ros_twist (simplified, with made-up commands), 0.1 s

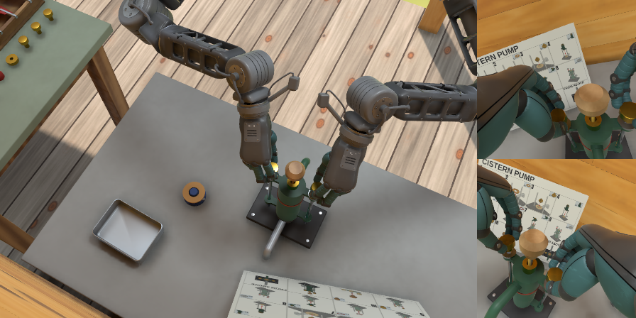R 557 36 245, -3 29 -96, 99 13 1, 20, tips 15 30 124, 24 64 125, 6 66 125, -10 40 59. L 569 140 246, 7 -28 -96, -98 -22 -1, 20, tips 15 -30 124, 24 -63 126, 6 -66 125, -10 -40 59. Base. Camera 984 139 1174, -41 -17 -90, -34 94 -3

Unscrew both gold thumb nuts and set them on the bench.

right_twist: {linear: {x: -0.004, y: -0.001, z: 0.038}, angular: {x: -0.01, y: 0.00, z: 0.25}}
right_gripper: {position: 0.005}
right_thumb: {thumb_x: -0.007, thumb_y: -0.019, thumb_z: 0.006}
right_index: {index_x: 0.001, index_y: 0.016, index_z: 0.008}
right_middle: {middle_x: 0.000, middle_y: 0.000, middle_z: 0.000}
right_ring: {ring_x: 0.000, ring_y: 0.000, ring_z: 0.000}
left_twist: {linear: {x: -0.003, y: 0.003, z: 0.038}, angular: {x: -0.01, y: -0.01, z: 0.25}}
left_gripper: {position: 0.005}
left_thumb: {thumb_x: 0.000, thumb_y: 0.000, thumb_z: 0.000}
left_index: {index_x: 0.000, index_y: 0.000, index_z: 0.000}
left_middle: {middle_x: 0.000, middle_y: 0.000, middle_z: 0.000}
left_ring: {ring_x: 0.000, ring_y: 0.000, ring_z: 0.000}
cmd_vel: {linear: {x: 0.000, y: 0.000}, angular: {z: 0.00}}
